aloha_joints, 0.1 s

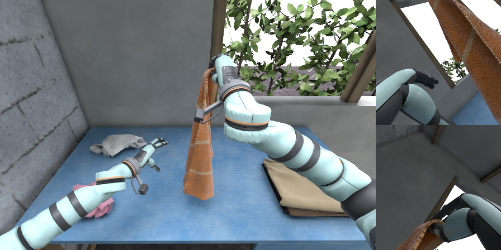R joints 63 36 -39 115 5 -78 92, 576 -64 1345, 93 18 -33, 34 -3 94, 0, tips 14 37 103, 17 46 105, 1 45 105. L joints 35 40 -40 97 10 -21 63, 585 96 1031, 55 -47 -68, -67 24 -71, 81, tips 13 11 103, 18 -90 104, 3 -91 105. Torso joints 339. Base. Head 0 32. Camera 105 1 1489, 83 0 -56, 0 -100 0
[0.612, 0.696, -0.699, 1.692, 0.171, -0.365, 1.098, 1.00, 0.013, 0.011, 0.103, 0.018, -0.090, 0.104, 0.003, -0.091, 0.105, 1.104, 0.637, -0.673, 2.003, 0.081, -1.365, 1.614, 0.00, 0.014, 0.037, 0.103, 0.017, 0.046, 0.105, 0.001, 0.045, 0.105, 0.339, 0.000, 0.000, 0.000, 0.001, 0.550]

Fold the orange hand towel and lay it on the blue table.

[0.612, 0.696, -0.699, 1.692, 0.171, -0.365, 1.098, 1.00, 0.013, 0.011, 0.103, 0.018, -0.090, 0.104, 0.004, -0.091, 0.105, 1.104, 0.636, -0.672, 2.003, 0.080, -1.366, 1.615, 0.00, 0.019, 0.073, 0.078, 0.015, 0.018, 0.089, 0.005, 0.032, 0.097, 0.339, 0.000, 0.000, 0.000, 0.003, 0.551]
